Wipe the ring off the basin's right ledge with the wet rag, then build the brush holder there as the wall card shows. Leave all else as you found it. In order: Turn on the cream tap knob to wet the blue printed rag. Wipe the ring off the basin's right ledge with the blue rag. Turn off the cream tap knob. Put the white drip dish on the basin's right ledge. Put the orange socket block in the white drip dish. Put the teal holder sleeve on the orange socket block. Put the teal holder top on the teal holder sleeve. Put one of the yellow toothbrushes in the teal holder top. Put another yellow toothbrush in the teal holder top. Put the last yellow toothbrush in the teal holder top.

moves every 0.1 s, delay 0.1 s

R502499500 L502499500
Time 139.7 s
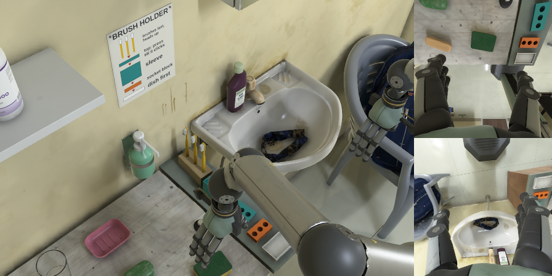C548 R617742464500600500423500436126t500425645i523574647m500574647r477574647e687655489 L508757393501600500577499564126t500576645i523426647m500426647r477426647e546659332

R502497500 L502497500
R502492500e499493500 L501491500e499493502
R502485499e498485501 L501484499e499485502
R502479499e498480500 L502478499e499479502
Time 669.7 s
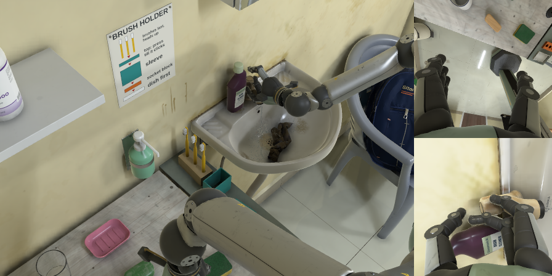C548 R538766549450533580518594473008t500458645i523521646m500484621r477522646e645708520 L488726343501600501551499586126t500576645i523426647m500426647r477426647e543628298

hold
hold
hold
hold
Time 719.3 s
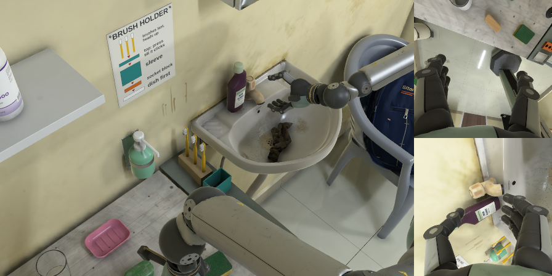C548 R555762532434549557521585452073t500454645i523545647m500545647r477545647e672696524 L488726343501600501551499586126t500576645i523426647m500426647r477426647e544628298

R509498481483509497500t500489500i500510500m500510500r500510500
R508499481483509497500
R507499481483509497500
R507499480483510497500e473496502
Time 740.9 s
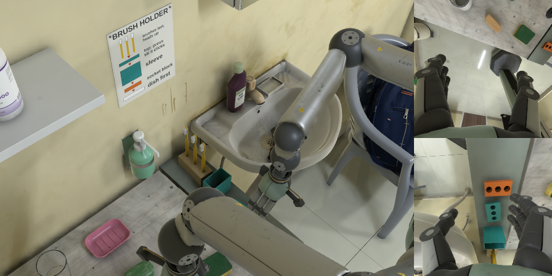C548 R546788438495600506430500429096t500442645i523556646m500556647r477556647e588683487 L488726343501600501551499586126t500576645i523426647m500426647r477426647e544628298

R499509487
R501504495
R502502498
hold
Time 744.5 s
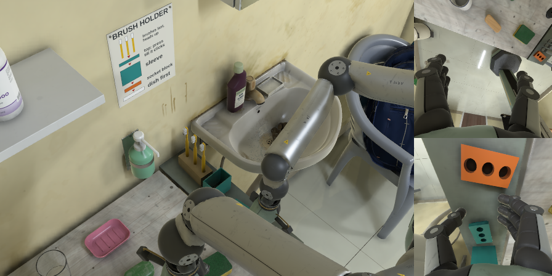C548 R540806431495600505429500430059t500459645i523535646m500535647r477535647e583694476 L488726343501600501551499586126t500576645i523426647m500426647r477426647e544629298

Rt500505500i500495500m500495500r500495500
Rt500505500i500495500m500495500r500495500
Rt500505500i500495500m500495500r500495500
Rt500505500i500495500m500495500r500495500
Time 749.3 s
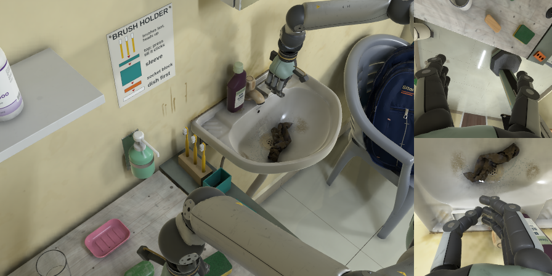C548 R560769546495600505430500429000t500491645i523503646m500506647r477502646e629670519 L488726343501600501551499586126t500576645i523426647m500426647r477426647e544628297

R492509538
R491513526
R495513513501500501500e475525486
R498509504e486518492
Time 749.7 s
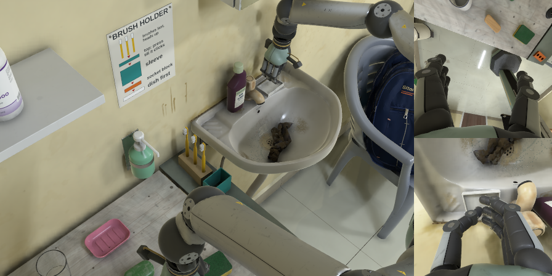C548 R557773564496600504430500429000t500491645i523503646m500506647r477502646e615679513 L488726343501600501551499586126t500576645i523426647m500426647r477426647e544628297

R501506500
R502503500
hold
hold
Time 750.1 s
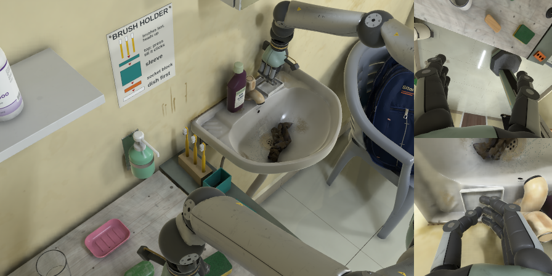C548 R556776566495600505430500429000t500491645i523503646m500506647r477502646e612683511 L488726343501600501551499586126t500576645i523426647m500426647r477426647e544628297

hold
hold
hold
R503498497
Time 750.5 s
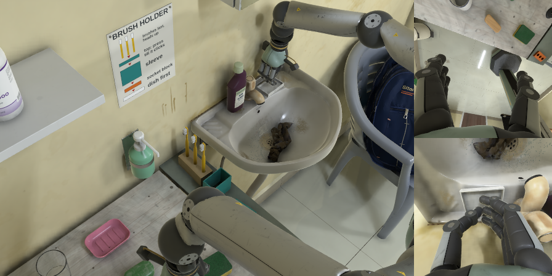C548 R556776566495600505430500429000t500491645i523503646m500506647r477502646e612683511 L488726343501600501551499586126t500576645i523426647m500426647r477426647e544628297

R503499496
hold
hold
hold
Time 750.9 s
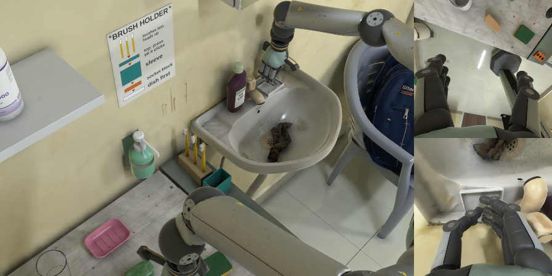C548 R556776565495600505430500429000t500491645i523503646m500506647r477502646e613683512 L488726343501600501551499586126t500576645i523426647m500426647r477426647e544628297

R504493496t500499500i500504501m500501500r500504501
R509486490500501500500t500482502i500520503m500517502r500519503
R515482478500503500500t500467502i500534503m500531502r500540502
R518482465500503500500t500463501i500537501m500535501r500542500
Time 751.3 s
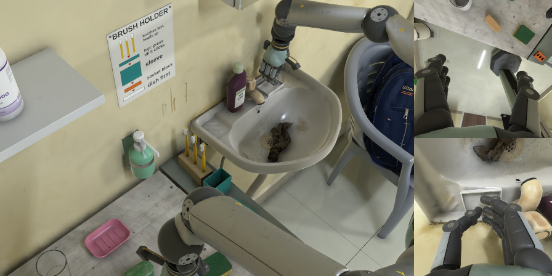C548 R557774563495600505430500429002t500489645i523507647m500509647r477507647e617680514 L488726343501600501551499586126t500576645i523426647m500426647r477426647e544628297

R514488455499503500500t500470499i500526499m500525499r500531498
R507496449499503500500t500481498i500519498m500519498r500516498
R500502447i500511498m500511498
R496503446499502499500
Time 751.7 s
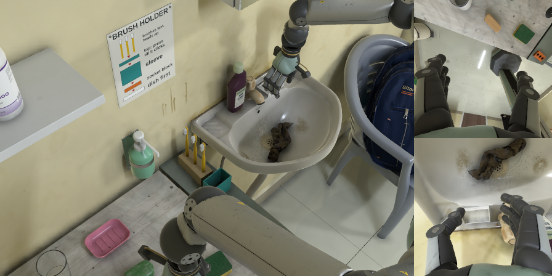C548 R562769546495600506426500433071t500454646i523543648m500543648r477547647e633674521 L488726343501600501551499586126t500576645i523426647m500426647r477426647e544628297

R495504446499503499500
R495503446500504500500e489498496
R496503447500503500500e487495495
R496503446499503500500e483493493
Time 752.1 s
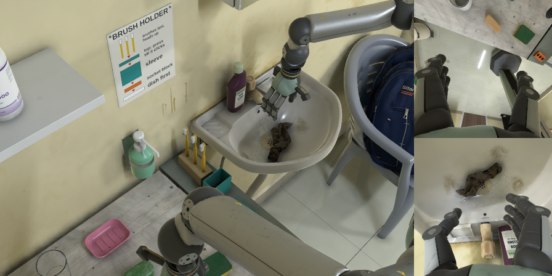C548 R560771522496600506423501436082t500449645i523549647m500549647r477549647e633675521 L488726343501600501551499586126t500576645i523426647m500426647r477426647e544628297

R496503447499503500500e479494491
R495503447499503500500e477497490
R496504448499503500500e476501489
R496504447499503500500
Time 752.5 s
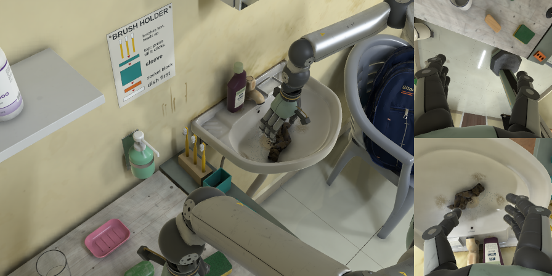C548 R558772500496600506420500439082t500449645i523549647m500549647r477549647e625672517 L488726343501600501551499586126t500576645i523426647m500426647r477426647e544628297

R496503448500503500500
R496503446500503500500
R496505448500503500500e467497478
R496508448499503500500e465494473
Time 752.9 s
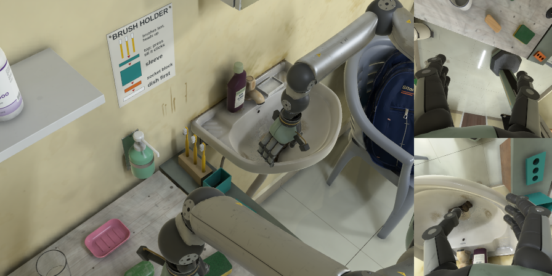C548 R555774476496600506418500443082t500449645i523549647m500549647r477549647e613674511 L488726343501600501551499586126t500576645i523426647m500426647r477426647e544628297

R496512448499503500500
R497516451500503500500
R497518453500502501500
R498520452499502501500
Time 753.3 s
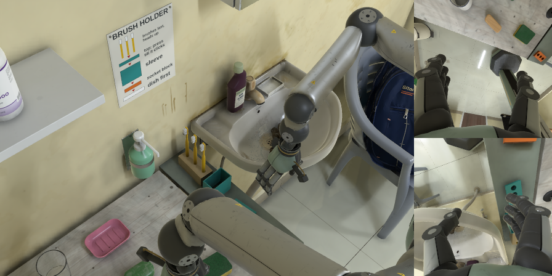C548 R553779454497600506415501447082t500449645i523549647m500549647r477549647e598675499 L488726343501600501551499586126t500576645i523426647m500426647r477426647e544628297

R498519452
R497518452500500500500e473516462
R497517452e476515461
R498516454e479515461
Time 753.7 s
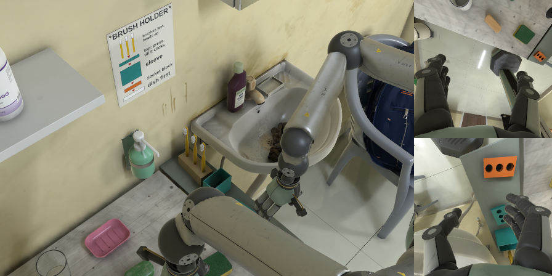C548 R551788433497600506414500449082t500449645i523549647m500549647r477549647e587683485 L488726343501600501551499586126t500576645i523426647m500426647r477426647e544628297

R499511467
R500506482
R501503492
R502501497
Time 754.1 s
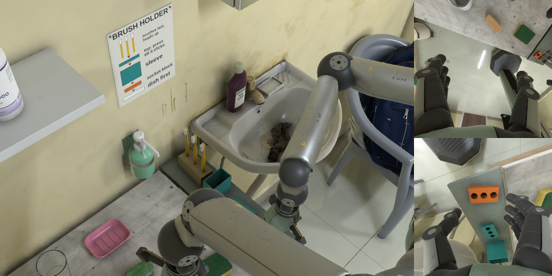C548 R550793418497600506414500449082t500449645i523549647m500549647r477549647e580688473 L488726343501600501551499586126t500576645i523426647m500426647r477426647e544628298

hold
hold
hold
hold
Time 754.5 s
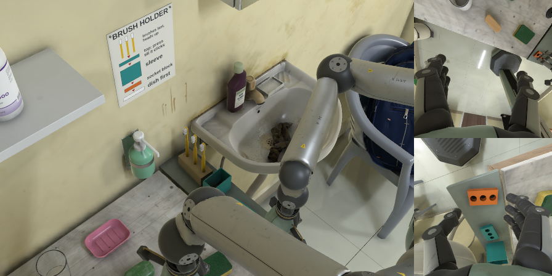C548 R550794417497600506414500448082t500449645i523549647m500549647r477549647e580689472 L488726343501600501551499586126t500576645i523426647m500426647r477426647e544628298

R501499501
R501499503
hold
R501499501
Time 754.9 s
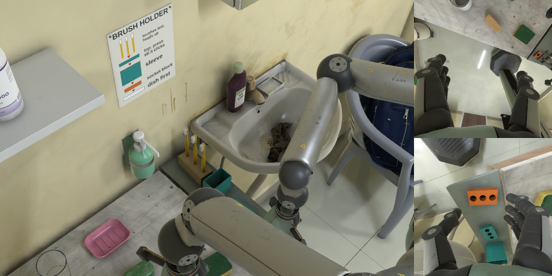C548 R550793417497600506414500448082t500449645i523549647m500549647r477549647e580689472 L488726343501600501551499586126t500576645i523426647m500426647r477426647e544628298

hold
hold
R502505499500501500500
R502512499
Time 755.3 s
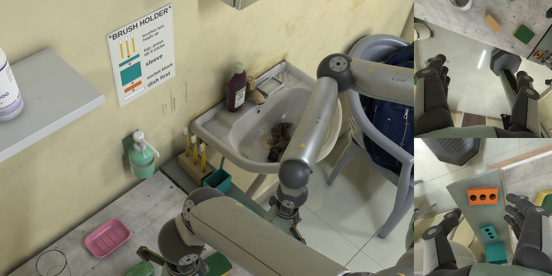C548 R550793417497600506414500448082t500449645i523549647m500549647r477549647e580689472 L488726343501600501551499586126t500576645i523426647m500426647r477426647e544628298

R501519499
R501524499500501501500
R501522499
R501515500
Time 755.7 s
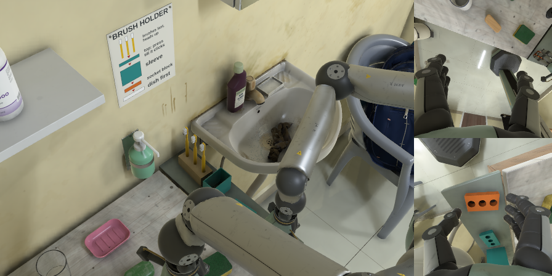C548 R550801417497600506414500450082t500449645i523549647m500549647r477549647e580694470 L488726343501600501551499586126t500576645i523426647m500426647r477426647e544628298

R501506500
hold
hold
hold
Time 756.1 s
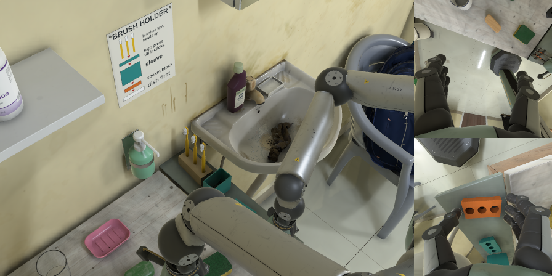C548 R549806416496600506413500450082t500449645i523549647m500549647r477549647e580697469 L488726343501600501551499586126t500576645i523426647m500426647r477426647e544628298

Rt500505500i500497500m500497500r500498500
Rt500506500i500495500m500496500r500496500
Rm500496500
Rt500503500i500495500m500496500r500496500
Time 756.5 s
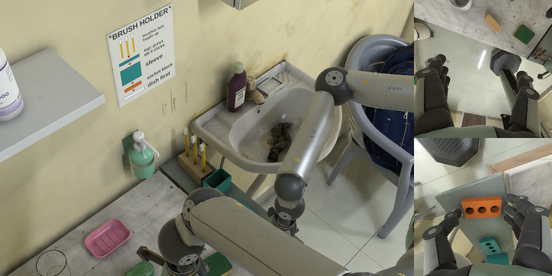C548 R550806416496600506413500450078t500452645i523547647m500548647r477547647e580697469 L488726343501600501551499586126t500576645i523426647m500426647r477426647e544628298

Ri500495500m500495500r500496500
Ri500495500m500495500r500496500
Rt500502500i500495500m500495500r500496500
Rt500498500i500495500m500495500r500495500
